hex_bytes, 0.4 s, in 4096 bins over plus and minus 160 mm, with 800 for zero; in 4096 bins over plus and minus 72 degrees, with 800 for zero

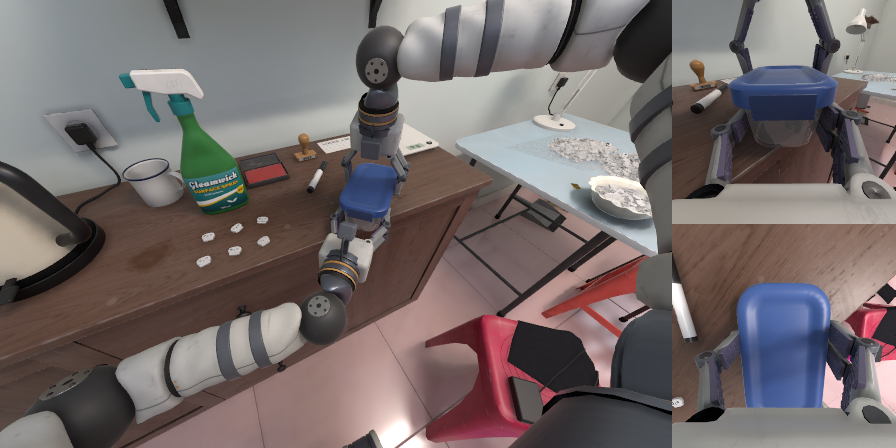R 81 287 410, 9 98 19, 94 -2 -33, 97. L 57 321 341, 33 3 94, 94 0 -33, 78. Camera 348, 0 72 70, 100 0 0

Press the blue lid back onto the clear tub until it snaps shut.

7F48017FD7FF80480015C8007FF8008008008006CD
